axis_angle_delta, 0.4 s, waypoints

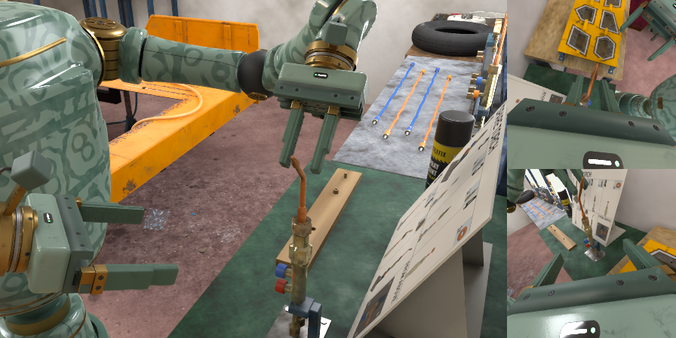R 428 -116 286, 54 75 -37, 81 -58 0, 110. L 542 57 332, 2 -71 -70, -100 -4 1, 30. Base. Camera 719 -432 602, -39 78 -48, 90 44 -1

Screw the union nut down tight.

right position: 0.0 0.0 0.0
left position: -0.8 0.0 -1.0; rotation: -0.02 0.02 1.00 1.0; gripper: 3.4
base: 0.0 0.0 0.0
